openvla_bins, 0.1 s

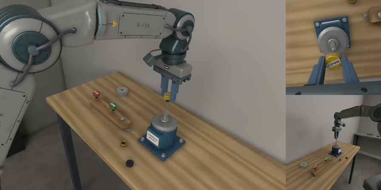R 82 0 664, -3 82 57, -65 -45 61, 28. Base. Camera 1437, 5 -83 -55

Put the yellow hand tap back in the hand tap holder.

128 127 128 129 90 102 0 128 128 128
